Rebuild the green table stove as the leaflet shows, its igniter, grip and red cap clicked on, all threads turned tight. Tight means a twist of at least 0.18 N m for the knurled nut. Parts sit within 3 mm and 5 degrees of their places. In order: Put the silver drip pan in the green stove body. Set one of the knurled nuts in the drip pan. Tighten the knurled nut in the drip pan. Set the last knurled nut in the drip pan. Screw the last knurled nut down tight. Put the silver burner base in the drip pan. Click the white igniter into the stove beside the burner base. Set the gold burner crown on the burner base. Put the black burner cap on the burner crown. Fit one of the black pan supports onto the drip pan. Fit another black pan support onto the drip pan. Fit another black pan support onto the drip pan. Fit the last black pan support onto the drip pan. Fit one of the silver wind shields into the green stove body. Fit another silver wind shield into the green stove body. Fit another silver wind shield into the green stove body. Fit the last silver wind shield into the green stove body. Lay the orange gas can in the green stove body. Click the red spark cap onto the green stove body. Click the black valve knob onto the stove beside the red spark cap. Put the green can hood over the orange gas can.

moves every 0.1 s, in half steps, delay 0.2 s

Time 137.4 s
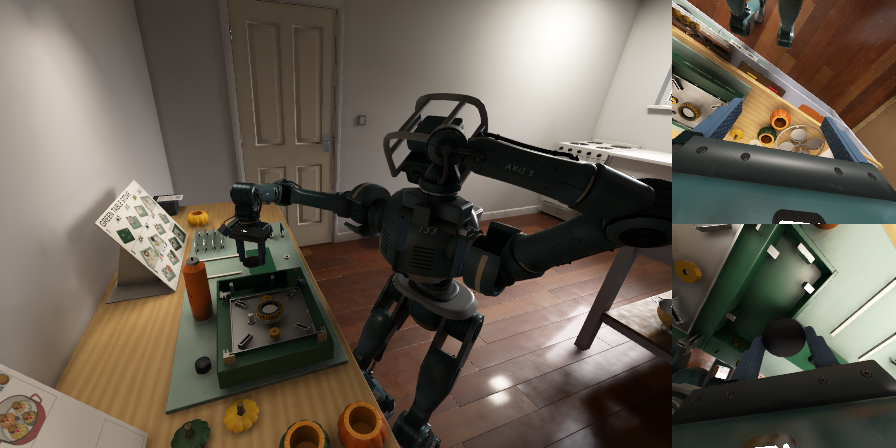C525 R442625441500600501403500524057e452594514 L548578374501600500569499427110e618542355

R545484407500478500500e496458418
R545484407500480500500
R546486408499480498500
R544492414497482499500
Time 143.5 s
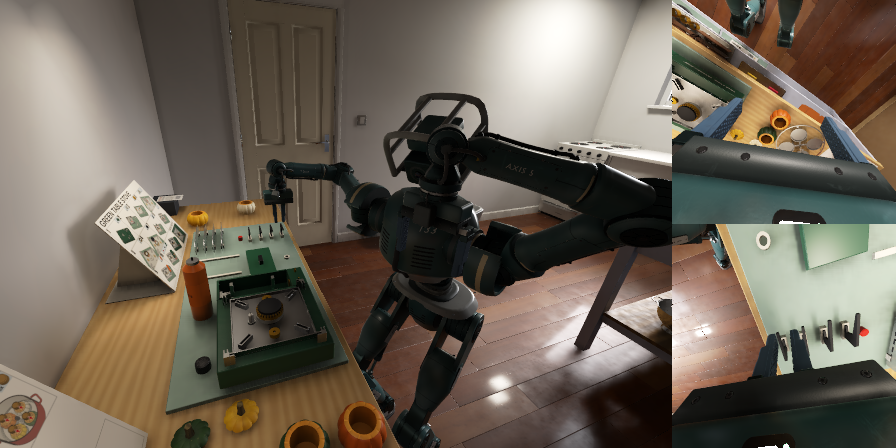C525 R445629529500600500406500466019e509588567 L548578374500600500569499427110e618542355

R495524533
R499524516502498499500
R498516505
R498506501
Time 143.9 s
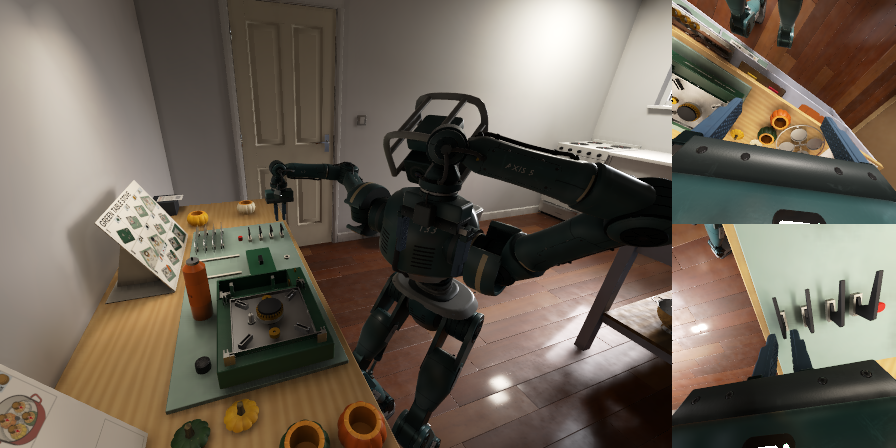C525 R443633542500600500406500465019e513588568 L548578375500600500569499427110e618542355

hold
hold
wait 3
R502510499
R502522499
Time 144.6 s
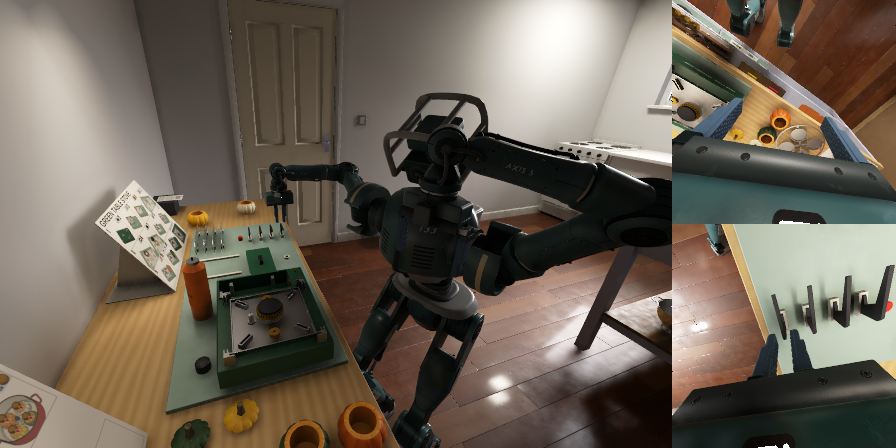C525 R442636543500600501407500464019e513588568 L548578374500600500569499427110e618542355

R500530500
R500534500
R500530500
R500522500
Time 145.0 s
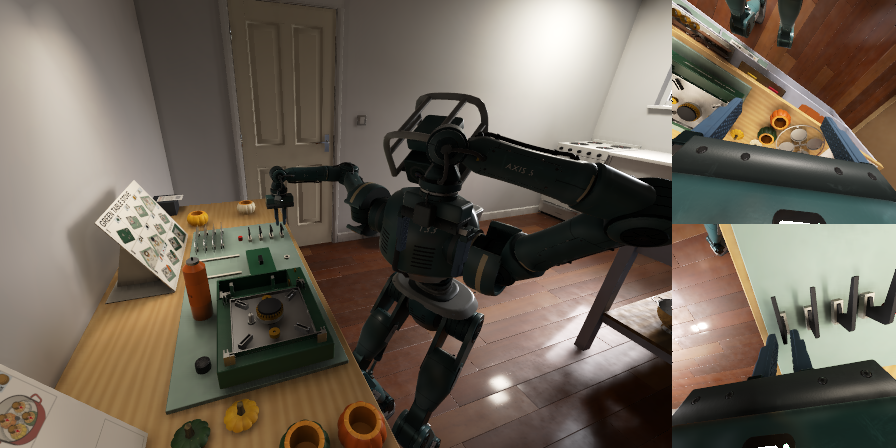C525 R443640543501600500407501464019e514589568 L548578374500600500569499427110e618542355

R502512499
hold
R500500500
R498500501500500500482
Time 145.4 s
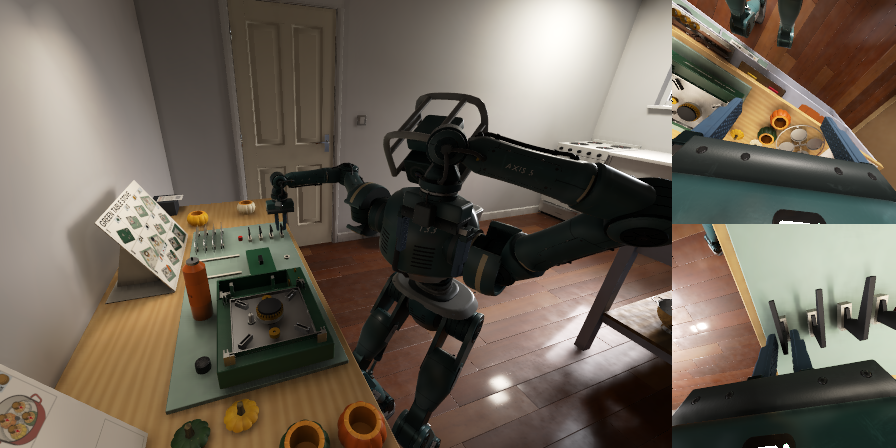C525 R443645543500600500407501464019e514589568 L548578374500600500569499427110e618542355

hold
R500500500
hold
hold
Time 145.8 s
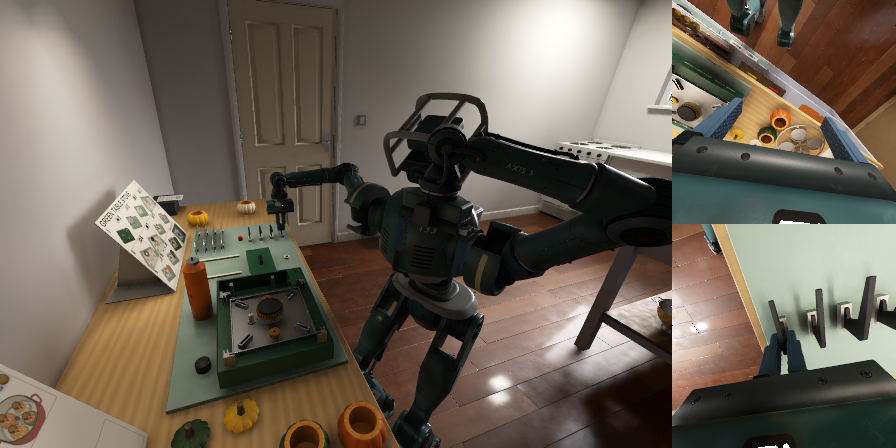C525 R443645543500600500407501464005e514589568 L548578374500600500569499427110e618542355

hold
R500488500
R502476499e500502500
R502468495500502500500e500502500
R503464488e497498499
